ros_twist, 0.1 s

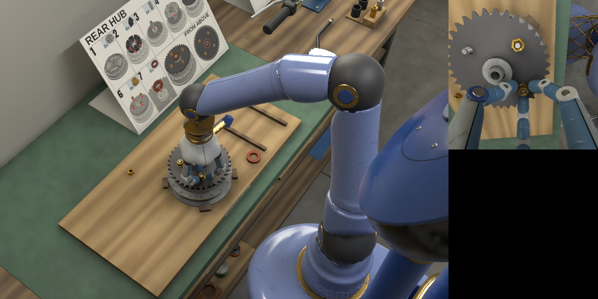R 420 24 112, 0 0 -100, -84 55 0, 20, tips 0 -18 147, 16 9 147, -15 9 146. Camera -63 538 1157, 37 -46 -80, -77 -63 0

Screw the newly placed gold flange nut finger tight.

twist: {linear: {x: 0.000, y: 0.000, z: 0.000}, angular: {x: 0.00, y: 0.00, z: -0.44}}
gripper: {position: 0.010}
thumb: {thumb_x: 0.000, thumb_y: 0.000, thumb_z: 0.000}
index: {index_x: 0.000, index_y: 0.000, index_z: 0.000}
middle: {middle_x: 0.000, middle_y: 0.000, middle_z: 0.000}
